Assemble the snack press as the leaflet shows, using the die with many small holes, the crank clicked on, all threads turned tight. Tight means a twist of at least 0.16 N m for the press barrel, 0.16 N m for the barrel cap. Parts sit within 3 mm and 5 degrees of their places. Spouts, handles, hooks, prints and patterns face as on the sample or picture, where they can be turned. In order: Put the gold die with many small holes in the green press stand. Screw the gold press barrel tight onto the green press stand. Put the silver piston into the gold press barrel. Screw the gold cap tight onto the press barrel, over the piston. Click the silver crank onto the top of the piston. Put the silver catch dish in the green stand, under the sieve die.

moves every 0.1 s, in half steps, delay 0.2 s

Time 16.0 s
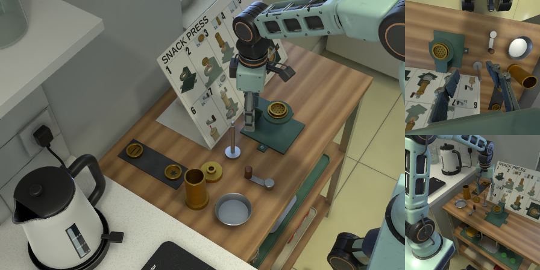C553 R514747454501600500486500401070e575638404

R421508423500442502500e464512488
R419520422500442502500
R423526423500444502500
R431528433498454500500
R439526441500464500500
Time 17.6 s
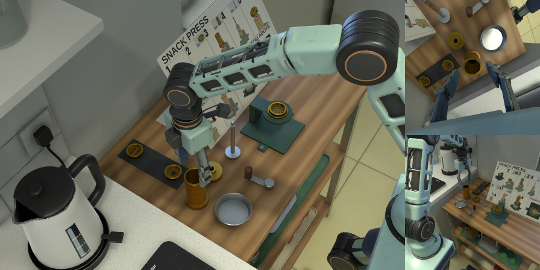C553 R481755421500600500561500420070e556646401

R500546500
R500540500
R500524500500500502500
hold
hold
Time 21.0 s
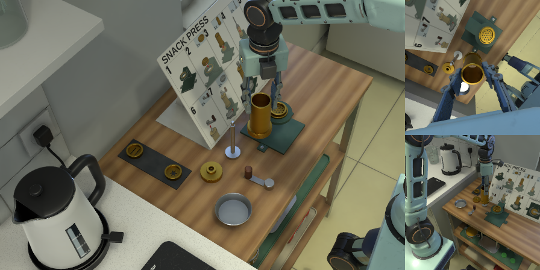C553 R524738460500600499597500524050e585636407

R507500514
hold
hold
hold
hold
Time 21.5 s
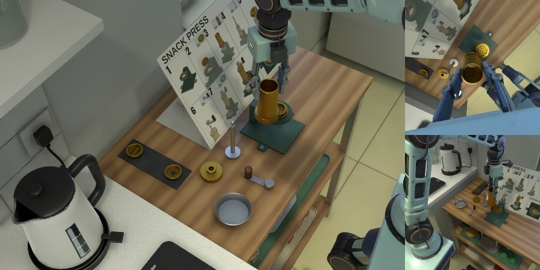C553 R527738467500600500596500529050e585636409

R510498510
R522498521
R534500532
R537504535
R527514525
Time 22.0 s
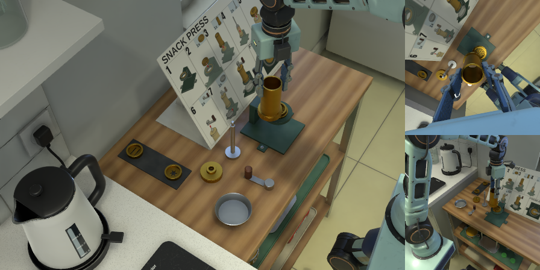C553 R530738470500600500596500529050e585637409

R512520511
R503520503
R502512500
hold
hold
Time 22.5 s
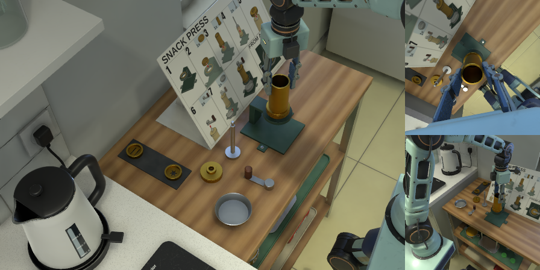C553 R535743475500600500596500529050e585637412

R500504500500530500500
R500504500500564500500
R498504500500590498500
R498504500500604498500
R498504500500610498500
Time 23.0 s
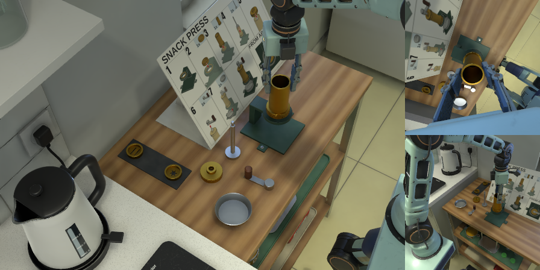C553 R535743475500600500600500498050e585637412

R498504500500612498500
R498504500500612498500
R498504500500612498500
R498504500500610498500
R498504502500612500500
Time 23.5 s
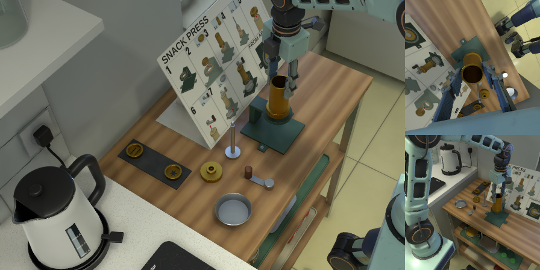C553 R535743475500600500550501413050e583637410

R498504502500612500500
R498504502500610500500
R498504502500610500500
R498504502500612500500
R498502502500614500500
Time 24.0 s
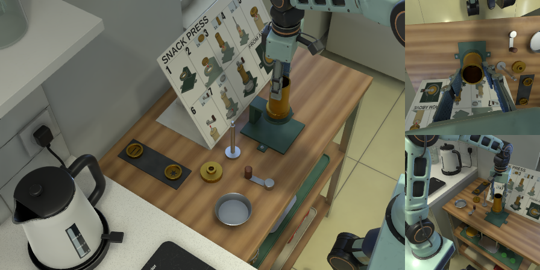C553 R535743474500600500451500413050e580637408

R498502502500612500500
R498502502500612500500
R498502502500612500500
R498502502500612498500e477504491
R497502503500610498500
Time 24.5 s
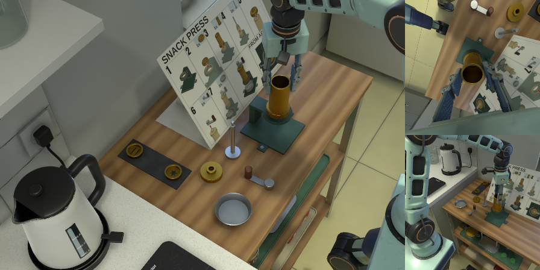C553 R535743474500600500400500499050e577638406

R500502502500612498500
R500502502500612498500
R500502502500612498500
R500502502500610498500
R500502502500612498500
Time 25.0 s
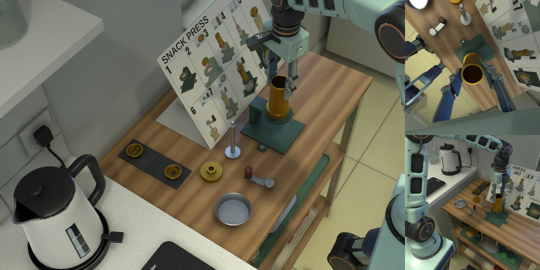C553 R535743474499600500458500591050e573638403

R500502502500610498500
R500502502500594500500
R500502502500578500500
R500502502500544500500
R500502502500516500500
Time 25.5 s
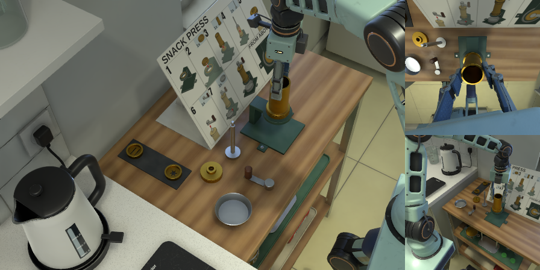C553 R535744474500600500541500591050e569639401

hold
hold
R500504502500468500510
R500504500500434500509
R500504500500410500500
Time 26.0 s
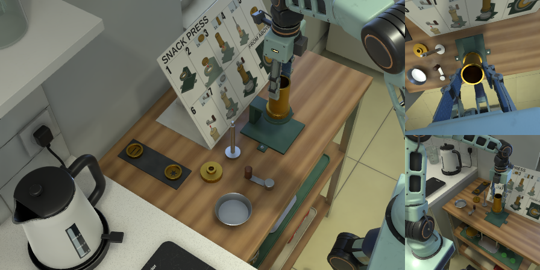C553 R535744474500600500551500586050e568640400

R500500498500396500500
R500500500498392500500
R500500500498390500500
R500500500500390500500
R500500500500390502500
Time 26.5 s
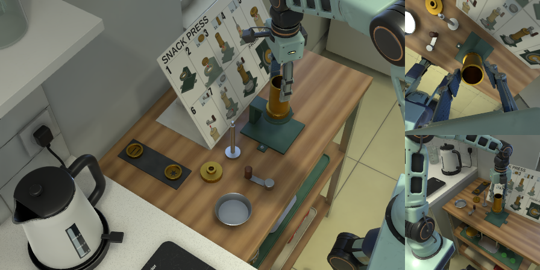C553 R535744475500600500464500593059e571639403

R500500500500390502500
R500500500500390500500
R500500500500390500500
R500500500500390500500
R500500500500390500500
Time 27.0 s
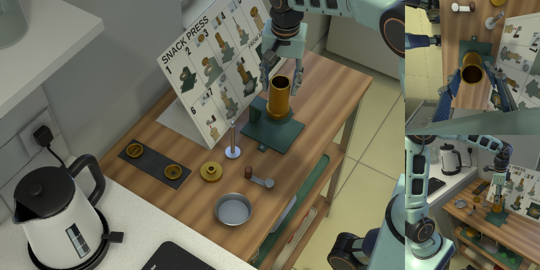C553 R535744474500600500401500515059e576638406

R500500500498390500500
R500500500498390500500
R500500500500390502500
R500500500500390502500
R500500500500390500500
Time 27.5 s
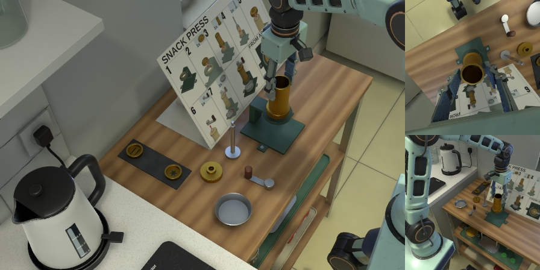C553 R535744475500600500437500422059e579638408

R498502500500390500500
R500500500500390500500
R502500500500390500500
R500500500500390500500
R500500500500390500500
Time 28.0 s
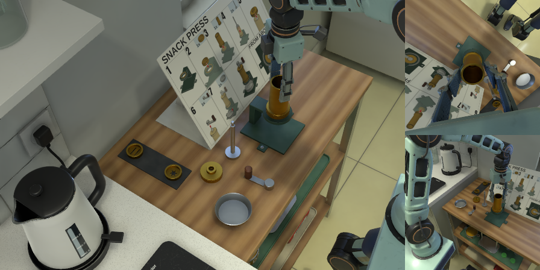C553 R535744475500600500535500406059e581637410

R500500500500390502500
R500500500498390502500
R500500500500392500500
R500500500500404500500
R500500498500430500460
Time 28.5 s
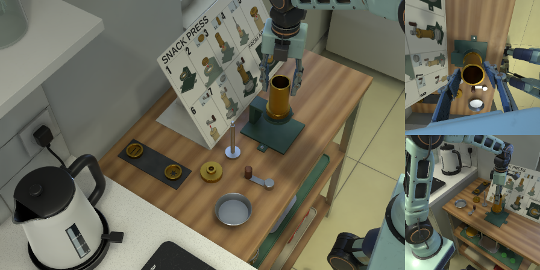C553 R535744475500600500599500484059e584637412

R500500500500488500460
R498500500500546500460
R498500500500584500460
R498500500500604500490
R498500500500610500490
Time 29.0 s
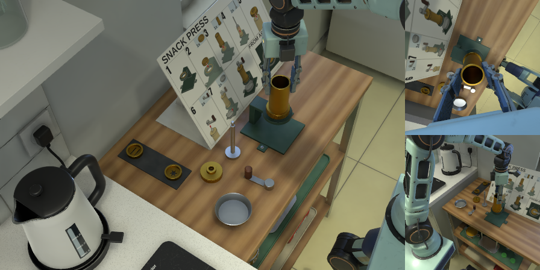C553 R535744475500600500600500498050e585637413

R498500500500612500490
R498500500500612498500
R498500500500610498500
R498500500500610498500
R498500500500610500500
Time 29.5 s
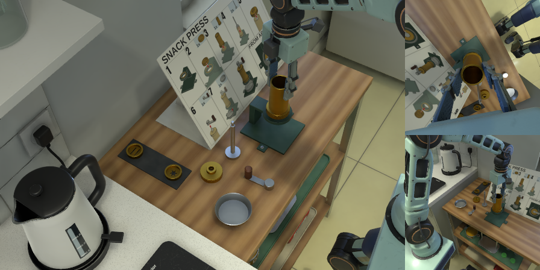C553 R535744475500600500549500413050e583637411

R498500502500608500500
R498500502500612500500
R498500502500610500500
R498500502500610500500
R498500502500608500500
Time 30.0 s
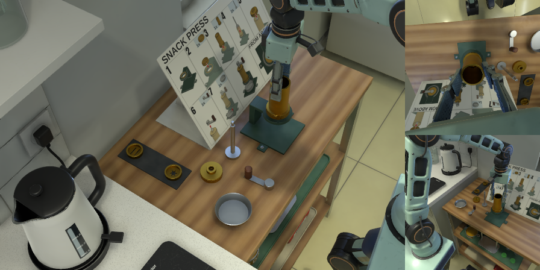C553 R535744474500600500449500414050e580637409

R498500502500608498500e482504488
R498500502500608498500
R498500502500610498500
R498500502502610498500
R498500502500610498500
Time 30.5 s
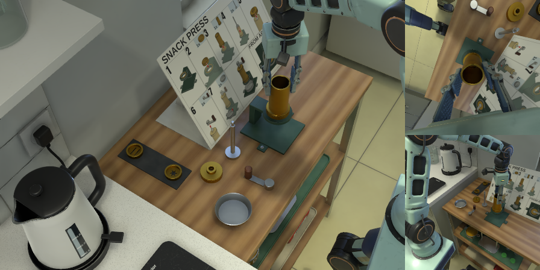C553 R535744474500600499400500499050e576638406

R498500502500610498500
R498500502500612498500
R500500502500610498500
R500500502500610498500
R500500502498608498500
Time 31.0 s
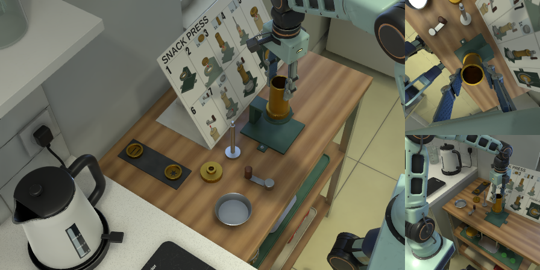C553 R535745474499600500459499591050e572639403

R500498502498608498500
R500498502500596500500
R500498502500576500500
R500498502500544500500
hold
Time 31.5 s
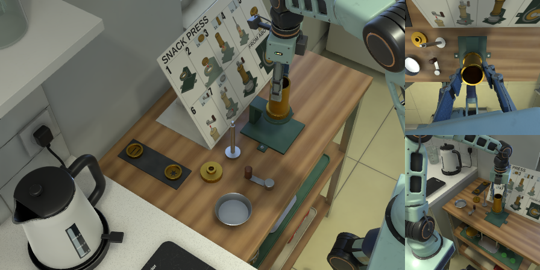C553 R535745474500600500542500591050e569640401

R500498500500502500500
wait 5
R500496500
hold
hold
R500496500500468500510
R500496500500436500509
R500498500500412500500
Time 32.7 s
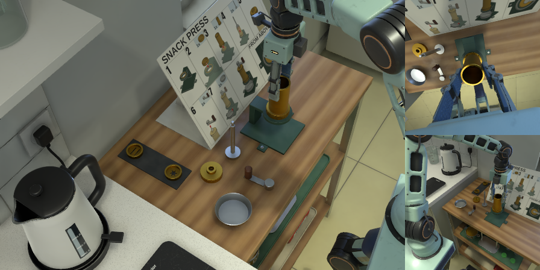C553 R535745474500600500553500585050e567640400

R500502500498398500500
R502502498498392500500
R500500500500388502500
R500500500500388502500
R500500500500390500500
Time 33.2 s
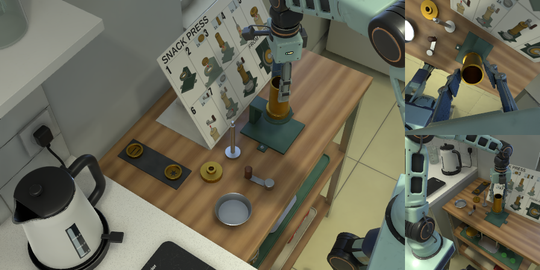C553 R535744475500600500474500597059e571639403

R500500500500390500500
R500500500500392500500
R500500500500392500500
R500500500500390500500
R500500500498390500500
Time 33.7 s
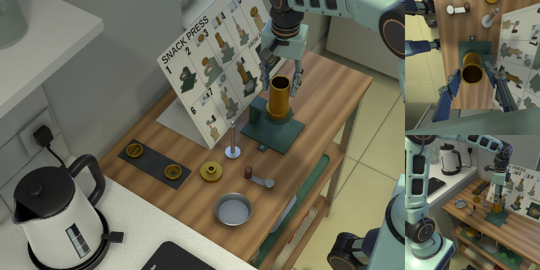C553 R535744475500600500403500525059e576638406

R500500500498390500500
R500500500500390500500
R500500500500390502500
R500500500500390502500
R500500500500390500500
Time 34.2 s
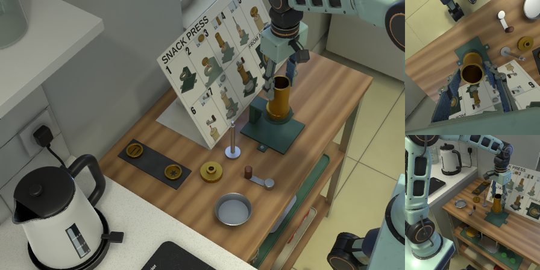C553 R535744475500600500429500429059e579638408

R500500498500390500500
R500500500500388500500
R500500500500390500500
R500500500500390500500
R500500500500390500500
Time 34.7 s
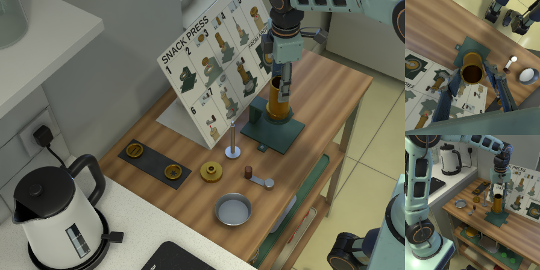C553 R535744474500600500526500403059e582638410

R500500500498390500500
R500500500498390500500
R500500500500392502500
R500500500500404502500
R500500500500430500460
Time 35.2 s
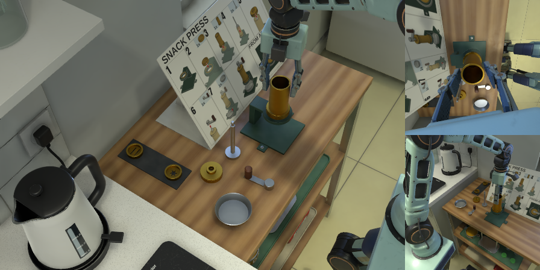C553 R535744474501600500596499473059e584638412

R500500500500488500460
R500500500500546500460
R498500500500584500460
R498500500500604500490
R498500500500610500490
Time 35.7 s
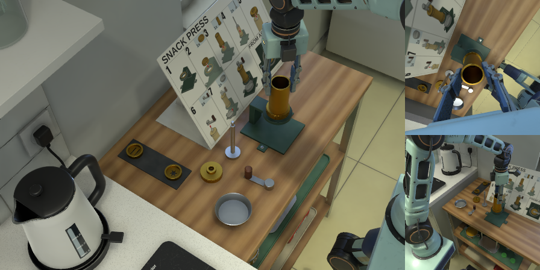C553 R535744475500600500600500506050e585638412

R498500500500608498490
R498500500500610498500
R498500500500612500500
R498500500500610500500
R498500500500610500500
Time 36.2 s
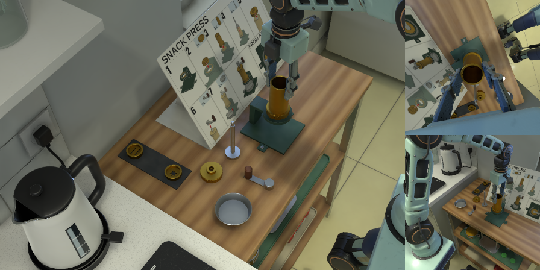C553 R535744474500600500558500419049e583638410

R498500500500610500500
R498500500500610500500
R498500500500608500500
R498500500500610498500
R498500500500610498500
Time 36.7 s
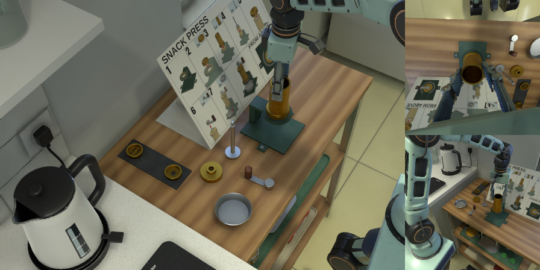C553 R535744474500600500459500409049e580638409

R498500500500610498500e482500488
R498500500502610498500
R498500500500610498500
R500500500500612498500
R500500500500610498500
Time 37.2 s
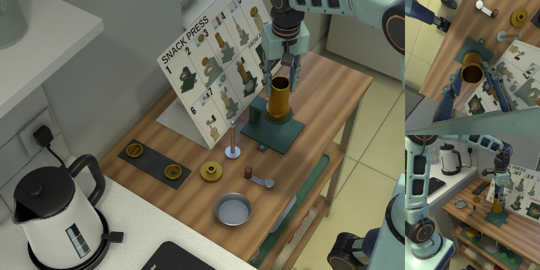C553 R535745474499600500400499500049e576638406

R500500500500610498500
R500500500500610498500
R500500500500610498500
R500500500498608500500
R500500500500612500500
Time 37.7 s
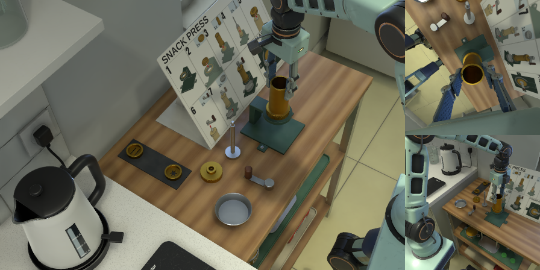C553 R535745474500600500441499581049e573638404

R500500500500610500500
R500500500500600500500
R500500500498580500500
R500500500498548500500
hold
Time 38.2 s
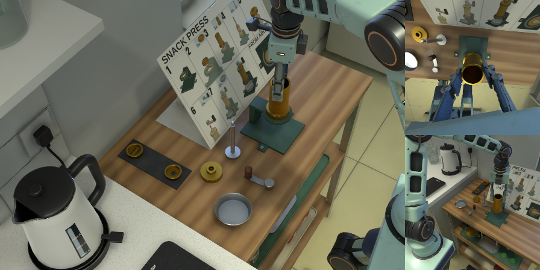C553 R535745474500600500534500594050e569639401

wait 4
R500502500
hold
hold
R500502500500512500500
R500502500500520500500
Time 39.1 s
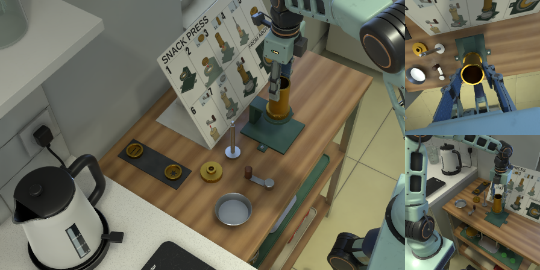C553 R535745474500600500552500586050e567640401

R500502500500524500500
R500502500500522500500
hold
hold
R500502500500508500500
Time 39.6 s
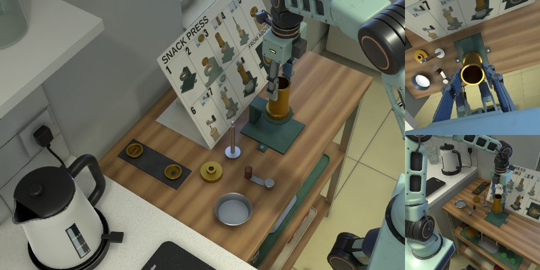C553 R535745475500600500563500578049e567640400

hold
hold
R500502500500506500516
hold
hold
hold
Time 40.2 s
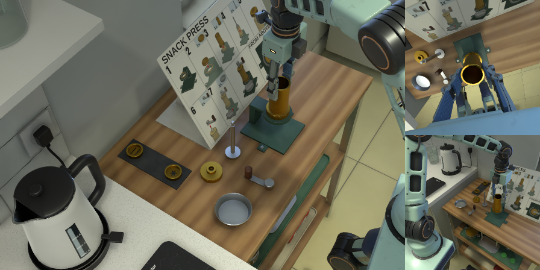C553 R535745474500600500563500577050e567640400

R500496500
R500486500
R500472500
R498454500
R493442496500494500474
